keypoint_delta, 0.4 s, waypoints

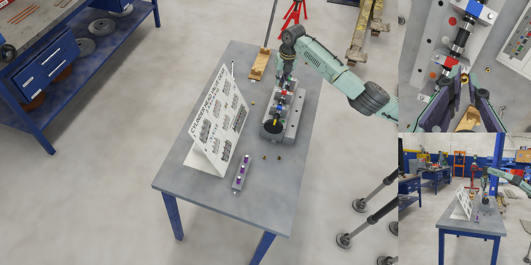R 346 901 959, 0 100 0, -100 0 -4, 11. Base. Camera 1107, -2 80 60, 100 3 0

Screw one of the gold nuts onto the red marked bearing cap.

R501510497496501503505501498 B500500500
